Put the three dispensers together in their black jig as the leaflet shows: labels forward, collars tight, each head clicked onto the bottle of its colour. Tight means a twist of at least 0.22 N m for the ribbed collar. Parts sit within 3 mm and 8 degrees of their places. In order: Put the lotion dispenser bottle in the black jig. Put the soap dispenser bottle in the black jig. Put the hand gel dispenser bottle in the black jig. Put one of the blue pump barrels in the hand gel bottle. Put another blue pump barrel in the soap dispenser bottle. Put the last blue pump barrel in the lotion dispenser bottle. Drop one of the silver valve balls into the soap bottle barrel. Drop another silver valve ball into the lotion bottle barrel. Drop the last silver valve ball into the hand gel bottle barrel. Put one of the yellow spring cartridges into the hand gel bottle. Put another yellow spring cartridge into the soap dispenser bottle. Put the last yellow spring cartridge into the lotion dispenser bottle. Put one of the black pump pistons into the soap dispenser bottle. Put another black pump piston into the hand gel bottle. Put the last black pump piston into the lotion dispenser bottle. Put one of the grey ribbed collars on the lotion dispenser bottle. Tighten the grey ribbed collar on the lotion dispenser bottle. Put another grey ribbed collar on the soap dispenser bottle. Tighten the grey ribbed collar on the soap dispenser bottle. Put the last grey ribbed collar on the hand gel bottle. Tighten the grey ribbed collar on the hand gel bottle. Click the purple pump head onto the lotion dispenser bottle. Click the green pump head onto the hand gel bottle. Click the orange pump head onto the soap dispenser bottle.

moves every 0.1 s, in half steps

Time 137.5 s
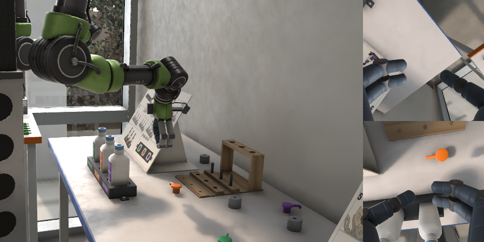C512 R489582558501600499531499405022t500480630i512519630m488519631e432514479 L397553657500600500410500544045t500532630i512469631m488469631e373518576

R623548538508548497500
R622548537510546495500
R622548537512544492500
R619548537517542488500
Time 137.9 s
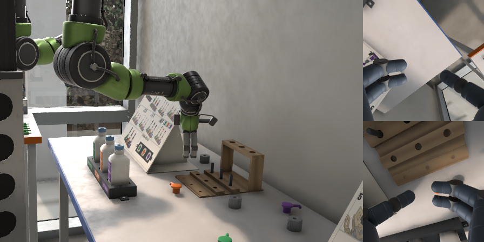C512 R507590564503600504508504400022t500480630i512519630m488519631e441517491 L397553658500600500410500544045t500532630i512469631m488469631e373518576

R614546536518542484500
R606544533519538480500
R594538531519534480500
R579532524518530478500
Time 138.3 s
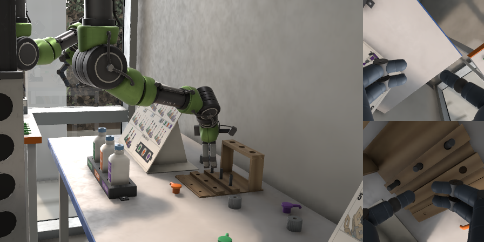C512 R528598571515598514484516403022t500480630i512519630m488519631e450518498 L397553657500600500410500544045t500532630i512469631m488469631e373518576

R556522516512522481500
R529512507507514487500
R510504504504506493500
hold
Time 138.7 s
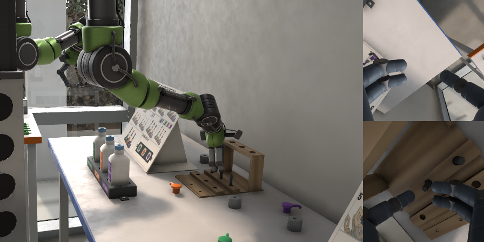C512 R534600573523596516477521405022t500480630i512519630m488519631e452518500 L397553657500600500410500544045t500532630i512469631m488469631e373518576

hold
hold
R499504499500498500500
R499512499
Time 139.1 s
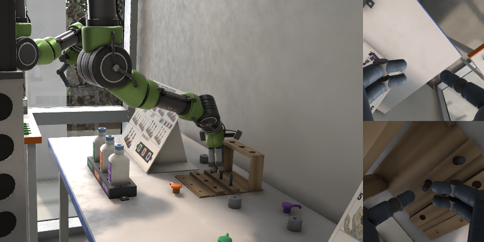C512 R534601573523596516478522405022t500480630i512519630m488519631e452518500 L397553657500600500410500544045t500532630i512469631m488469631e373518576

R499518499501498499500
R499524499
R497524497
R499520499t500504500i500496500m500496500
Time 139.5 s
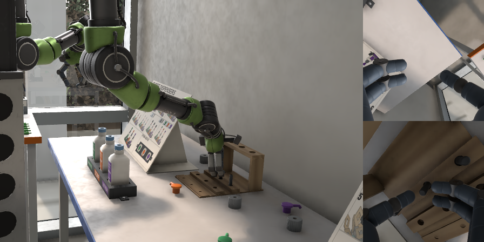C512 R534605573524596517478522405022t500480630i512519630m488519631e454518501 L397553657500600500410500544045t500532630i512469631m488469631e373518576

R499514499t500505500i500495500m500495500
R499508499t500505500m500495500
Rt500505500i500495500m500495500
Rt500505500i500495500m500495500
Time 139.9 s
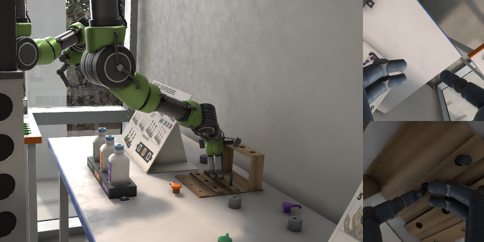C512 R533606573524596517478522405010t500486630i512513630m488513631e454518501 L397553657500600500410500544045t500532630i512469631m488469631e373518576

Rt500505500i500495500m500495500
Rt500505500i500495500m500495500
Rt500501500i500499500m500495500
Ri500500499m500495500
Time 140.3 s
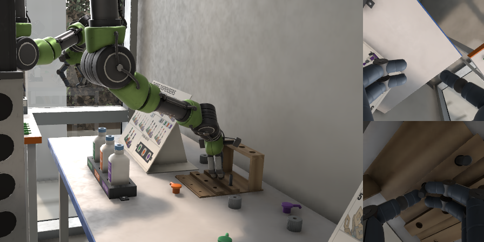C512 R534606573524596517478522405003t500489630i512511631m488507631e454518501 L397553657500600500410500544045t500532630i512469631m488469631e373518576

Rt500503498i500498498m500500499
Rt500505497i500496498m500499498
Rt500505497
Ri500495498
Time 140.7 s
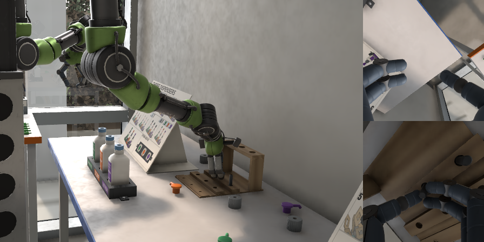C512 R534606573524596517478522405001t500491629i512512631m488506629e454518501 L397553657500600500410500544045t500532630i512469631m488469631e373518576

R500496500
R500490500
R500480500
R499468499
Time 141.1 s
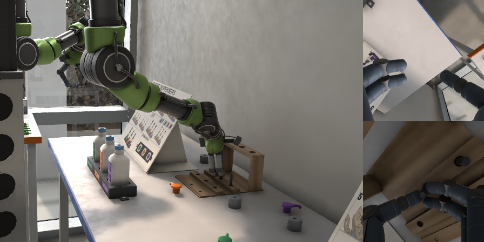C512 R534605573524596517478522405001t500491629i512512631m488506629e454518501 L397553657500600500410500544045t500532630i512469631m488469631e373518576

R487456499499496504500
R469448498492490512500
R447442495486482517500
R428438493482478522500
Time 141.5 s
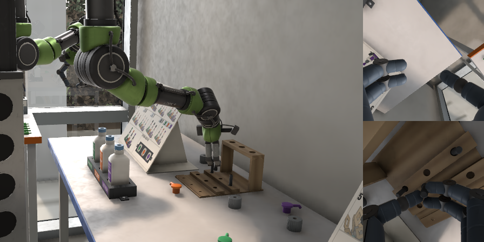C512 R528596573517598514484517403000t500491628i512511631m488506629e451518499 L397553657500600500410500544045t500532630i512469631m488469631e373518576

R409436492480474522500
R396434494478472521500t500502500i500494497
R385436494481468518500
R380436494484466515500
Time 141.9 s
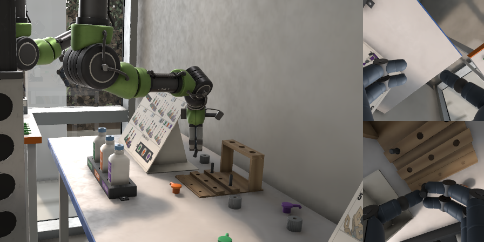C512 R510585572504600504499504400000t500491629i512511631m488506629e446518494 L397553657500600500410500544045t500532630i512469631m488469631e373518576

R374440492488464510500
R371444495490464507500
R368448495493464504500
R367452496497462503500
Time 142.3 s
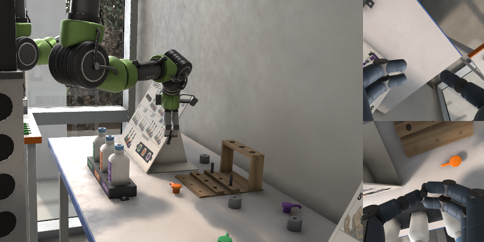C512 R489575571501600499520498402000t500491629i512511631m488506629e441517486 L397553657500600500410500544045t500532630i512469631m488469631e373518576

R365456495503462500500
R367462496507462498500
R371466495511464497500
R375472496517466497500
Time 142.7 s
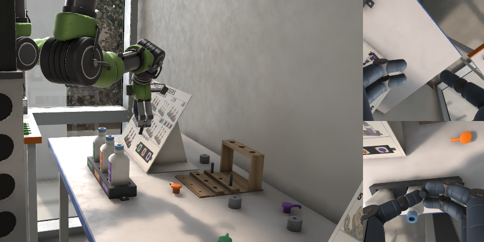C512 R469570571503600502538500407000t500491629i512511631m488506629e440514474 L397553658500600500410500544045t500532630i512469631m488469631e373518576

R384478496521468495500
R395486495524470492500
R409494495527472492500
R425504496528476491500
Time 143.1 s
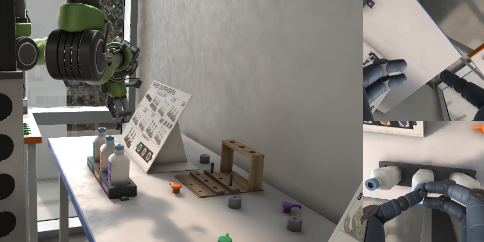C512 R450567571507598517556510417000t500491629i512511631m488506629e445510462 L397553657500600500410500544045t500532630i512469631m488469631e373518576

R446512496522482494500
R469520498514490497500
R487520499
hold
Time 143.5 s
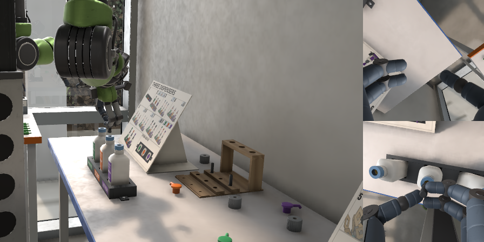C512 R445569570508597525561515422000t500491629i512511631m488506629e450508457 L397553657500600500410500544045t500532630i512469631m488469631e373518576

hold
hold
hold
R497502497497502486500
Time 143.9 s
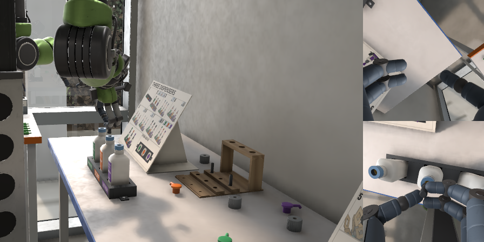C512 R445570571508596525561515422000t500491629i512511631m488506629e450508457 L397553657500600500410500544045t500532630i512469631m488469631e373518576

R496502499493504475500
R494500500495502476500
hold
hold
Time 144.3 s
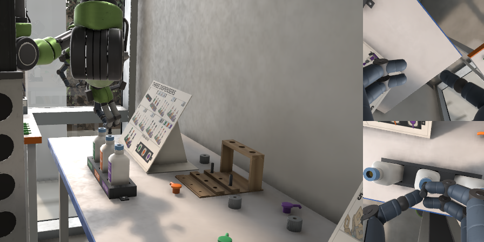C512 R445570571520596522561506421000t500491629i512511631m488506629e456509459 L397553657500600500410500544045t500532630i512469631m488469631e373518576

hold
hold
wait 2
R500502497
R501504499
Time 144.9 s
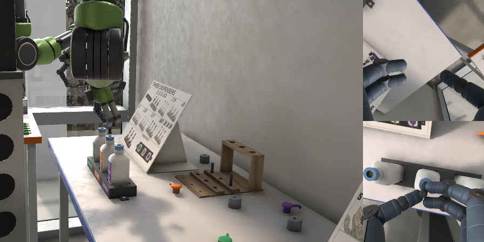C512 R445570571520595522561506421000t500491629i512511631m488506629e456509459 L397553657500600500410500544045t500532630i512469631m488469631e373518576

R500508497499502499500
R500508497
R499508499
R499508499
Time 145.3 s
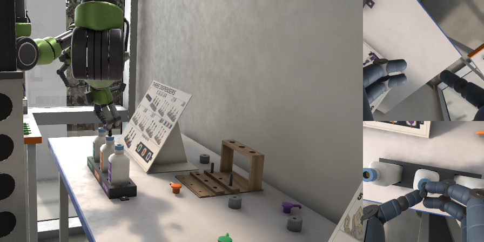C512 R445572570521596521560505420000t500491629i512511631m488506629e456509460 L397553657500600500410500544045t500532630i512469631m488469631e373518576

R500508500
R499508499t500501500i500494496
R499506499
hold
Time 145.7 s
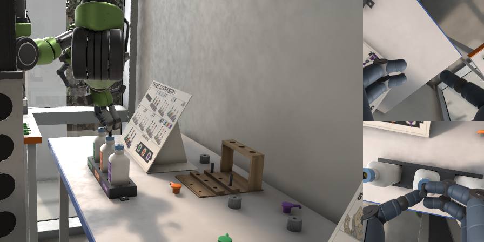C512 R445573570521596521560505420001t500491630i512511631m488506629e456509460 L397553657500600500410500544045t500532630i512469631m488469631e373518576

hold
hold
Ri500495497
R500498500t500501500i500498499
Rt500499500i500501500m500501500
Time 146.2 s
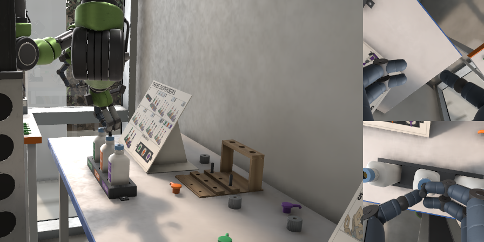C512 R445573570521596521560505420001t500490630i512511631m488506629e456509460 L397553657500600500410500544045t500532630i512469631m488469631e373518576

R499496499t500498500i500502500m500502500
R500492497t500496500i500503500m500504500
R500484497t500495500i500504500m500505500
R500472497t500491500i500508500m500510501
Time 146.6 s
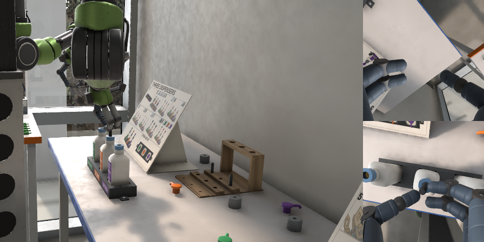C512 R445572570521596521560505420010t500486630i512515631m488510629e456509460 L397553657500600500410500544045t500532630i512469631m488469631e373518576

R501462499499500501500i500505499m500509501
R514458502492502506500m500507501
R530464506483502512500
R551474510478502515500t500500499
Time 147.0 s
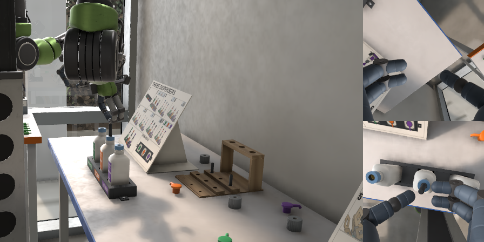C512 R448565571517597516559503420022t500480630i512519630m488518630e453510461 L397553657500600500410500544045t500532630i512469631m488469631e373518576

R568486509475500518500
R588502508477496519500
R602514508478492518500
R613526507484490515500
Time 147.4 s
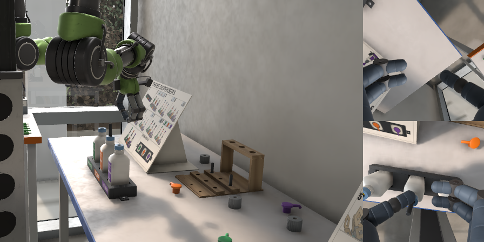C512 R463566572506600503561499421022t500480629i512519630m488518630e443514473 L397553657500600500410500544045t500532630i512469631m488469631e373518576

R619534507488488513500
R625542507493486510500
R626548508497484506500
R626554508501484501500
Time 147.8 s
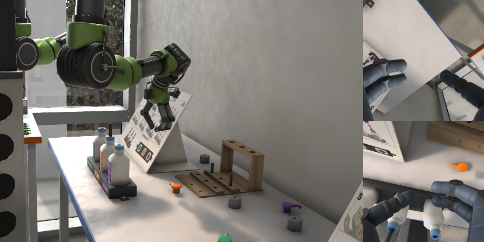C512 R484574574499600499568500427022t500480629i512519630m488518630e444517490 L397553658500600500410500544045t500532630i512469631m488469631e373518576

R624558511504484498500
R621560514508486494500
R618562520511488491500
R616566526516490485500
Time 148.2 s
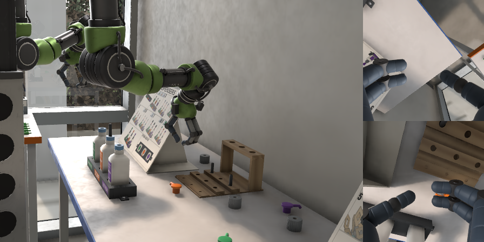C512 R504584577502600504574502433022t500480629i512519630m488518630e454518502 L397553658500600500410500544045t500532630i512469631m488469631e373518576

R609568530519492482500
R600566533523492478500
R590562535525494474500
R575554531526496472500
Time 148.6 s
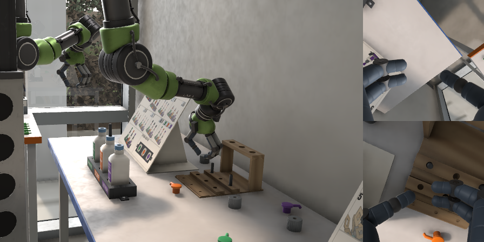C512 R522596583513598518577501436022t500480629i512519630m488518630e463516509 L397553657500600500410500544045t500532630i512469631m488469631e373518576

R558544526525498474500
R535528516518500481500
R517512508
hold
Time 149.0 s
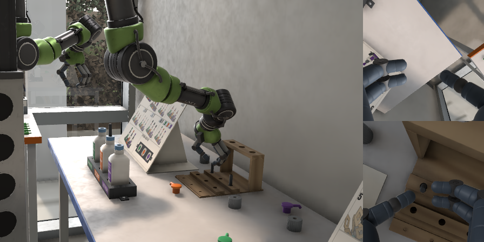C512 R528600586522594527577500436022t500480629i512519630m488518630e466516511 L397553657500600500410500544045t500532630i512469631m488469631e373518576

hold
R499500499500500497500
hold
hold
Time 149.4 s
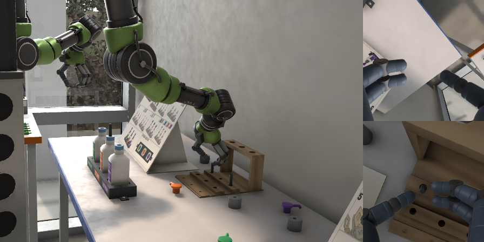C512 R529601586524593527577499436022t500480629i512519630m488518630e466516511 L397553657500600500410500544045t500532630i512469631m488469631e373518576

hold
R499504499
R499510499500502500500
R499518499
R499522499
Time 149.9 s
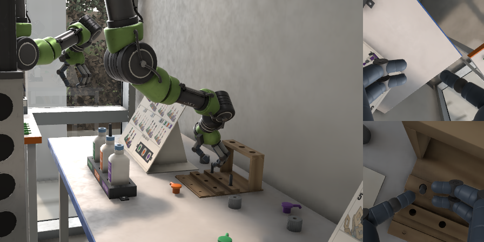C512 R528602586524593526577499436022t500480629i512519630m488518630e466516511 L397553657500600500410500544045t500532630i512469631m488469631e373518576

R499522499
R499520499t500504500i500496500m500496500
R499514499
R499508499t500505500i500495500m500495500
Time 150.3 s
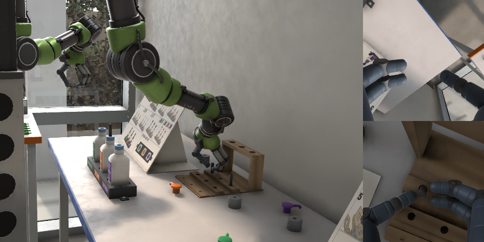C512 R528606587524593526577498436016t500483629i512517630m488516630e468515512 L397553657500600500410500544045t500532630i512469631m488469631e373518576

Rt500505500i500495500m500495500
Rt500505500i500495500m500495500
Rt500505500i500495500m500495500
Rt500505500i500495500m500495500
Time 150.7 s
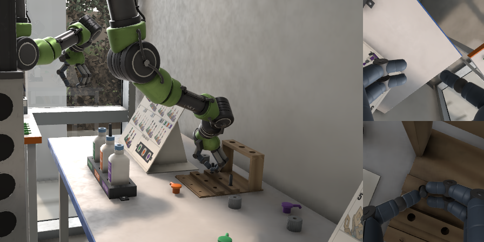C512 R528606586524593526577498436005t500488629i512511630m488510630e468515512 L397553657500600500410500544045t500532630i512469631m488469631e373518576

Rt500499500i500500501m500495500
Rt500499500i500501500m500495500
R499500499t500502499i500498499m500500499
Rt500505498i500496498m500500499
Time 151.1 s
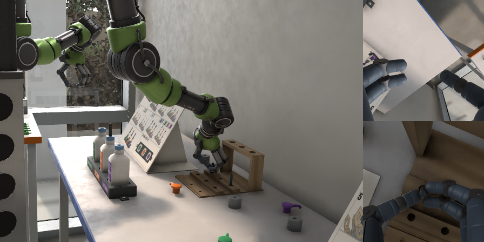C512 R528606586524593526577498436003t500489630i512511631m488506630e468515512 L397553657500600500410500544045t500532630i512469631m488469631e373518576

Rt500506498m500500499
Rt500504498i500496498
R499496499i500495498
R499490499
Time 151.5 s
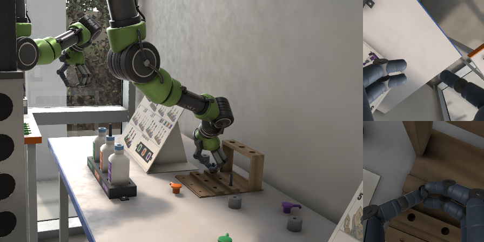C512 R528606587524593526577499436000t500491629i512511631m488506629e468515512 L397553657500600500410500544045t500532630i512469631m488469631e373518576

R499480499
R499468499
R488454495499500504500
R468440487492500512500
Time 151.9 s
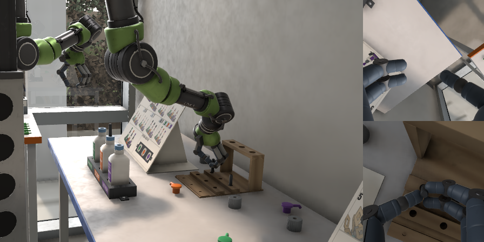C512 R528602586523594526577499436000t500491629i512511631m488506629e466516511 L397553657500600500410500544045t500532630i512469631m488469631e373518576

R444430478485500519500
R423424472478500523500
R407422468478500523500
R396422468480500522500
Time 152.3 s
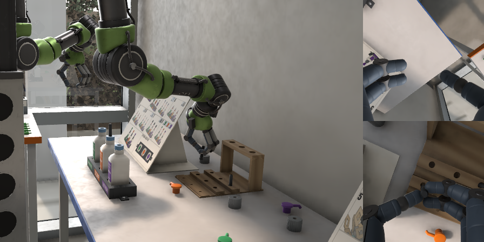C512 R519591583514597518577501436000t500491629i512511631m488506629e459517506 L397553657500600500410500544045t500532630i512469631m488469631e373518576

R389426473482500519500
R383430479484500515500
R378436487486498512500
R373440499488496510500
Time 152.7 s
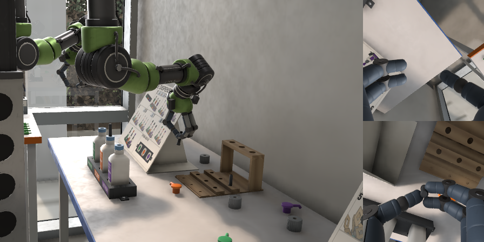C512 R497578578504600507577502436000t500491629i512511631m488506629e451518499 L397553657500600500410500544045t500532630i512469631m488469631e373518576

R370448510492496506500
R369454520493496502500
R368464527497496497500
R367470534501494496500
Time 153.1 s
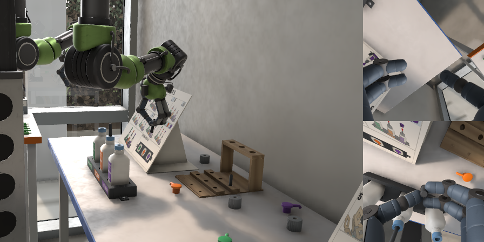C512 R475569581502600502578499437000t500491629i512511631m488506629e447518493 L397553657500600500410500544045t500532630i512469631m488469631e373518576

R365476539508494491500
R366482541514496488500
R369490544519496482500
R377496544525496479500
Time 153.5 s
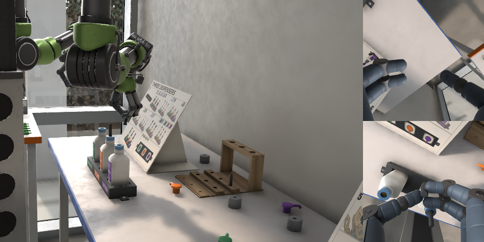C512 R453566588510599507579496439000t500491629i512511631m488506629e449517488 L397553658500600500410500544045t500532630i512469631m488469631e373518576

R388502541529494478500
R406510533532494478500
R431516524528494482500
R461522513
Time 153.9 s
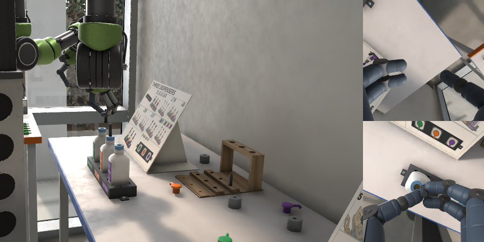C512 R437567595523595523581495441000t500491629i512511631m488506629e452517487 L397553658500600500410500544045t500532630i512469631m488469631e373518576

R485520505
hold
hold
hold
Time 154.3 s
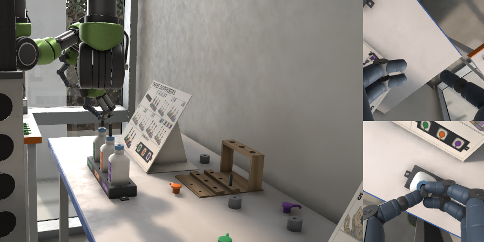C512 R435570596524593527581496442000t500491629i512511631m488506629e453517486 L397553658500600500410500544045t500532630i512469631m488469631e373518576

hold
R499502499499500501500
R497504500499500504500
R497508500
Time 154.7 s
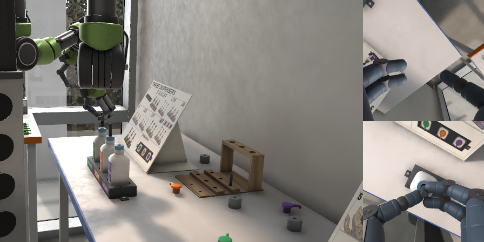C512 R435570596523594526581496442000t500491629i512511631m488506629e453517486 L397553658500600500410500544045t500532630i512469631m488469631e373518576

R499508499
R498510496499500501500
R500508497t500502499i500494497
R500508497
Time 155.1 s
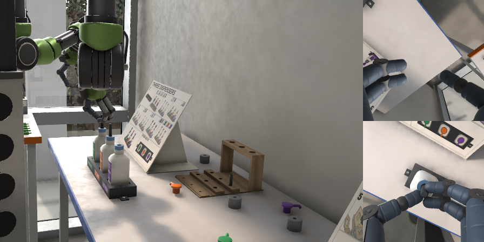C512 R434572596522594525581497442000t500491629i512510631m488506629e453517487 L397553658500600500410500544045t500532630i512469631m488469631e373518576

R499508499
hold
hold
hold
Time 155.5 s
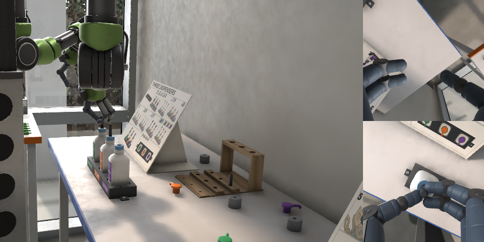C512 R434573596522594525581497442000t500491629i512510631m488506629e453517487 L397553658500600500410500544045t500532630i512469631m488469631e373518576

hold
hold
hold
R501500496
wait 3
